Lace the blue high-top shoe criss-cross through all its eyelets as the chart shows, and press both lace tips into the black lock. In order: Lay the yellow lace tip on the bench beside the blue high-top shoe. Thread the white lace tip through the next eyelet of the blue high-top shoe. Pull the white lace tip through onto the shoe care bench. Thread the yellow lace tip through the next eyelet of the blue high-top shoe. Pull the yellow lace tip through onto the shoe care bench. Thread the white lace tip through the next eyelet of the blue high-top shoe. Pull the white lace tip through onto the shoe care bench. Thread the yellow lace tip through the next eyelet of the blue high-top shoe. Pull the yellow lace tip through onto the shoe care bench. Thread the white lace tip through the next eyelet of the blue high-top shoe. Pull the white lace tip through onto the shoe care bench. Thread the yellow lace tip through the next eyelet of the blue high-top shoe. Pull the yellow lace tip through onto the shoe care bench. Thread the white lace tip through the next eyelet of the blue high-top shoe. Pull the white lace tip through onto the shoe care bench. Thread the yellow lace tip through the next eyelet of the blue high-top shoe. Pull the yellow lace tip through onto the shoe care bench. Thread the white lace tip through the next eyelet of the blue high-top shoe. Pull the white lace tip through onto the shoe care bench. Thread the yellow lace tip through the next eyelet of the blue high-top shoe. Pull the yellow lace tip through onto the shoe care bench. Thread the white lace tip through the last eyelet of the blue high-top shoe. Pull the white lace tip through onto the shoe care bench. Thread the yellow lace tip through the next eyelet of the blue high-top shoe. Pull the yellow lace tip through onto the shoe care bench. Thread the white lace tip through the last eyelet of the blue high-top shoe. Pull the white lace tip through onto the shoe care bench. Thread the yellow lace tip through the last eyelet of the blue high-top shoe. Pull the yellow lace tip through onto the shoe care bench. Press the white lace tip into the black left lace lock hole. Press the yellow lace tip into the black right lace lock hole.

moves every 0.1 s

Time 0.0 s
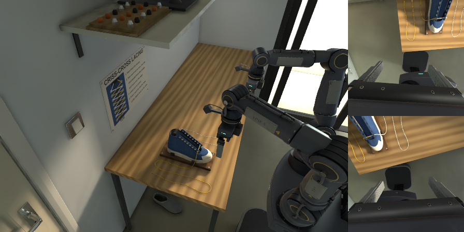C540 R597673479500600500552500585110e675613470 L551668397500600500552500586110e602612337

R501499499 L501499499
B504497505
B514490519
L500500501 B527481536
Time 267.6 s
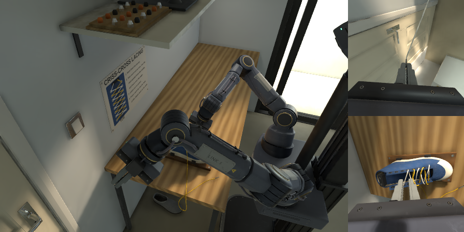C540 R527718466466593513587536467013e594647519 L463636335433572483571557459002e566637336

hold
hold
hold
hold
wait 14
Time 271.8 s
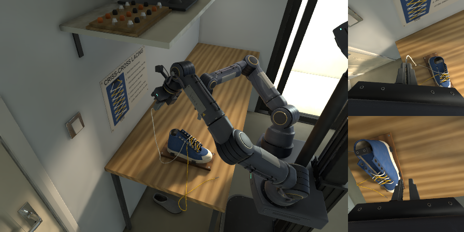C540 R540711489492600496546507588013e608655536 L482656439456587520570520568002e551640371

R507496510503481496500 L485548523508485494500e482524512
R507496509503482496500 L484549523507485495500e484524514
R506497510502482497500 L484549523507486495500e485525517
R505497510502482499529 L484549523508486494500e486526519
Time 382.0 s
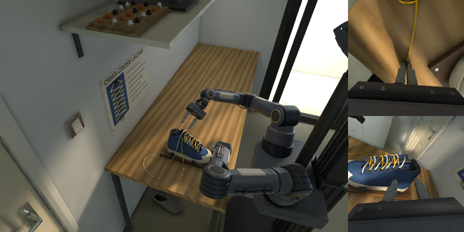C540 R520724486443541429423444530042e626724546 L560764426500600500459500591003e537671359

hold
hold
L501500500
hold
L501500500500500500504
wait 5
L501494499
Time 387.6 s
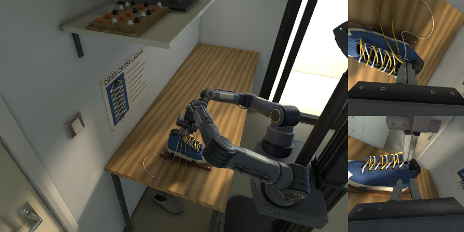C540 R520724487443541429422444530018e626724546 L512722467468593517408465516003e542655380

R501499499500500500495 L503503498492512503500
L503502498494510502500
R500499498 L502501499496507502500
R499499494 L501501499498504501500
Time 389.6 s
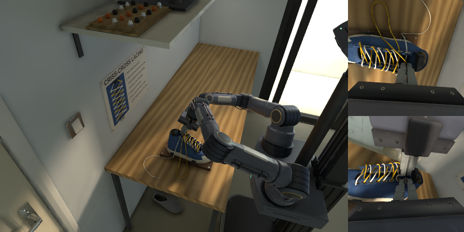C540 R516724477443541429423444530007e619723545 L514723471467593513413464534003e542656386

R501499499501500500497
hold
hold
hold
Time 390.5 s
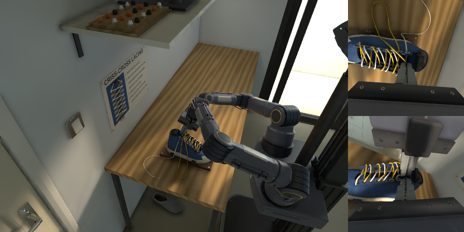C540 R516724477443541429423444530002e619723545 L514724471467593513413464534003e542656386

hold
hold
L501499499
hold
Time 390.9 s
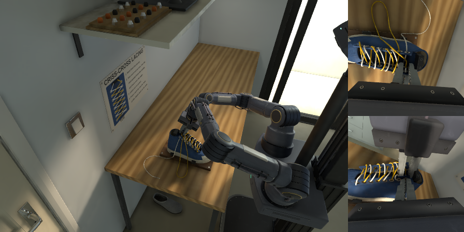C540 R516724477443541429423444530002e619723545 L514724471467593513413464534013e542656387

hold
R501499500 L501499497
R502499503 L501498495
R504499508 L500497491
R506498513 L500497487
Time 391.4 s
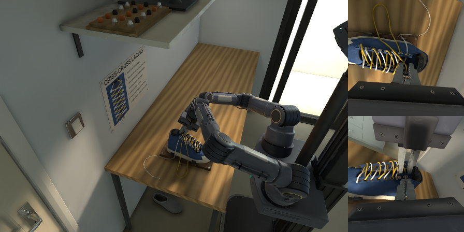C540 R517723479443541429423444530003e620723545 L514723469467593513413464534013e542655385

R507494519502501498500 L500497487
R509489525505503496500e509482510 L500498489
R510482530508504494500e509470513 L500498493
R511475535511506492500e508459514
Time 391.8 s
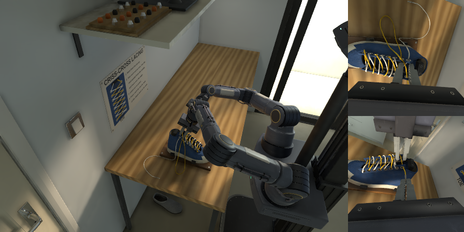C540 R520718490443550435420447529003e625716549 L514722465467593513413464534013e542654381

R512470537513507490500
R512468538515507489500
R512467539515507489500
R512466539515507489500e502448501
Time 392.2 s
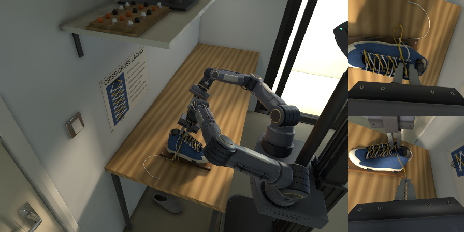C540 R525706507446570453416454528003e628694553 L514722465467593513413464534013e542654381

R513466540515508489500e500450497
R514466541515508488500e500451494
R514466540515508489500e499453491
R514465540515507489500e496454488
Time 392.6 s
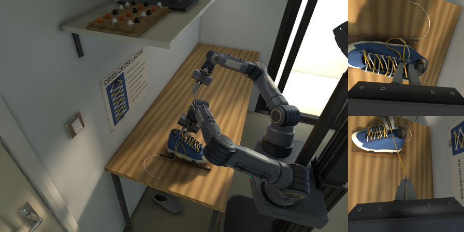C540 R531692524455586475412462528003e629674551 L514722465467593513413464534013e542654381

R514466540515507489500e494458486
R514465541515508488500e492461484
R514464541515508488500e489464482
R514465540515508489500
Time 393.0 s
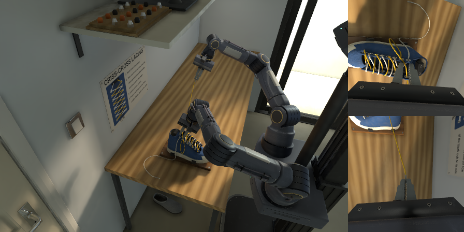C540 R537677541469595497409471531003e626657545 L514722465467593513413464534013e542654381

R515465541515507491500e493464478
R515465542515506494500e498468479
R515465542515505498500e504471481 L502498498
R515467542514503502500 L503496498
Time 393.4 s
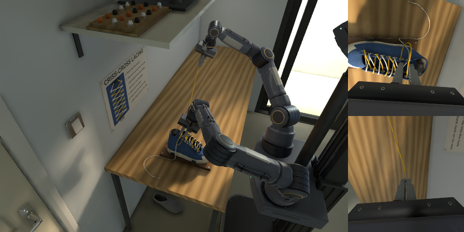C540 R543663558476595519410471533003e625644537 L514722465467593513413464534013e542654381

R515470540512502504500 L505492497
R513474537508501504500 L508488496e502496496
R511477532506501503500 L510485496e502495496
R508481526 L510485495
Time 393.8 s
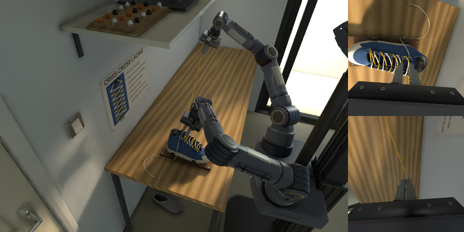C540 R548653573472592529412463531003e628640534 L517717464467593513413464534013e543652379

R506486517 L508487496
R504491511 L506490496
R503495506 L504494498
hold
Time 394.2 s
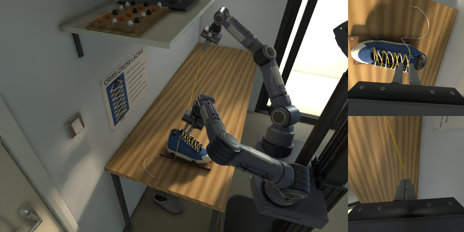C540 R549650578472591529412463531003e625639533 L519714463467593513413464534013e545649378

hold
L501499498
hold
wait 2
R501498497
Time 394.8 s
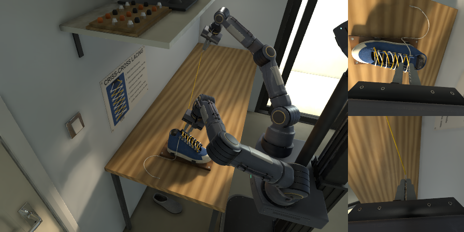C540 R549650578472591529412463531003e625639533 L519714463467593513413464534013e545649378

R501498496
hold
hold
hold
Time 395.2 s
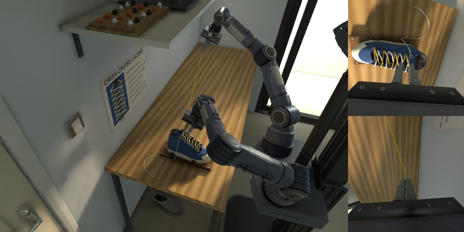C540 R549650577472591529412463531003e626639533 L519714463467593513413464534013e545649378

hold
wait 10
R499499494499501500500 L501499497500502500500
R497500489498503500500 L501498494499504499500
R493500480497506500500 L500496489498507498500
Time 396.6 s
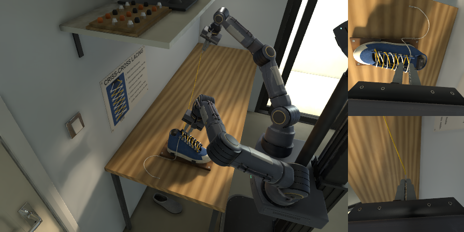C540 R548650575473592528413464534003e625639533 L519714462468594513414465537013e545649377

R491501472495509500500 L500495485497511497500
R487501462493512500500e484500493 L500494481496515496500
R484502454492515500500 L500493479495516496500
R482503449491516500500 L500493477494517495500e499505483
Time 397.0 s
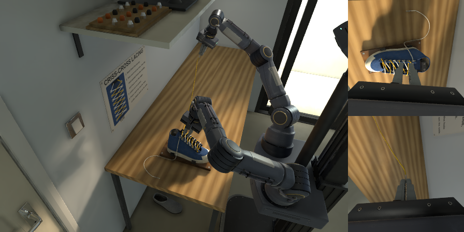C540 R542651559477594524421468553003e620638530 L519711455476596513422473556013e545649370

R482503447490517500500e482492483 L501493477494518495500e498505484
R482502449490517501500e482491481 L501493477495518495500e499505485
R482501449491517501500e482492480 L501492477495517495500e500503486
R481503448490517501500e479496481 L501492477495517495500e500503488
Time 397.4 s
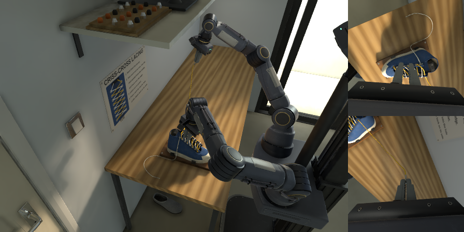C540 R533652539481597516437476574003e613635523 L518709446486598511437483576013e545651364

R481503449490517500500 L500493478495517495500e500503490
R480506451490517501500 L500493477494518496500e500503490
R479510456491517501500 L500493477494517496500
R477517464492517502500 L500494477494517495500
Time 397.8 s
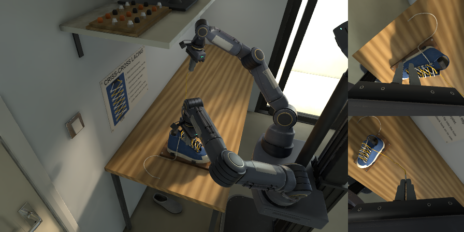C540 R524656520483598507457486589003e604635517 L518706436494600505457493590013e545652359

R475524471493518502500 L498496478495517495517
R474532480494518503500 L491503482496517496500
R471539485495519504500 L485512486496517497500
R469544490495519504500 L475523491497516499500e488522504
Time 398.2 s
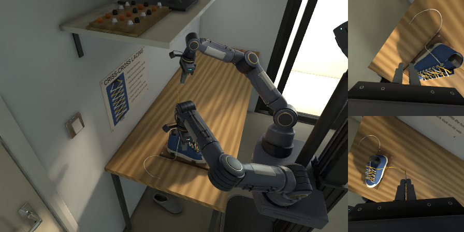C540 R512670512481598505483492598003e597640516 L513709430500600500480500598015e544654357

R469544491496518504500e481522502 L469530495499514500500e486527507
R469545492496519504500 L465535497500514500500e486529510
R469546491496519504500 L462538498500514500500e487529513
R470544492496519504500 L462538499500514501500e488528515
